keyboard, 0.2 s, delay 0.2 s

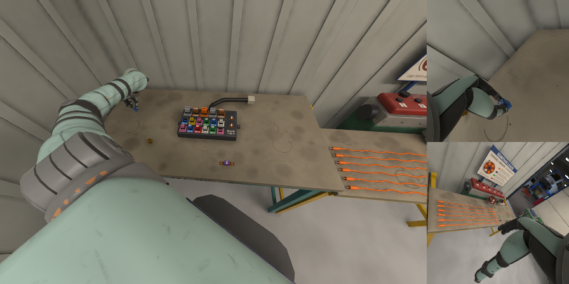R 587 200 -57, 0 100 0, 87 0 50, 81, tips 13 -10 103, 18 89 104, 3 90 105. L -438 528 591, 0 100 1, 100 0 -8, 1, tips 12 -29 104, 13 -49 106, 6 -37 56. Base. Camera 599, -1 83 56, 100 2 0

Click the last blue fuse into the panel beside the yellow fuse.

L> d25 r5 s7 e8 x1 middle 0 -1 -1
